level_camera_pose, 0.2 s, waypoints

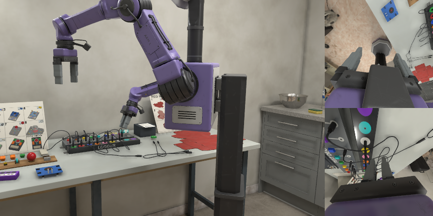R -226 375 1645, -32 86 -39, 77 -1 -64, 19. L -380 74 1134, 0 100 0, 26 0 97, 94. Base. Camera 503, 0 16 99, 100 -1 0
R443594661468586461577499436019 L405519534500600500526500597094 B500500500

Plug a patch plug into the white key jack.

R449594636489599499507499400019
